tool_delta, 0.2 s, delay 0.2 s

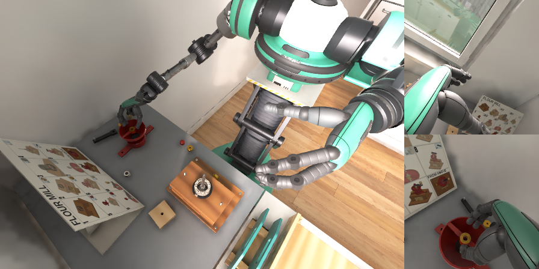R -262 659 497, -10 91 -40, -96 0 26, 40, tips 15 19 124, 24 74 125, 6 74 125, -10 40 66, -21 39 60. L 111 240 165, -90 35 25, 25 -4 97, 96, tips 15 12 123, 21 -106 124, 4 -106 125, -13 -107 122, -28 -104 102. Base. Camera 775, 4 82 57, 100 -5 0

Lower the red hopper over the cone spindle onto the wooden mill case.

R495499514500500501501t500500500i500500500m500500500r499500500l500500500 L500500500 B500500500
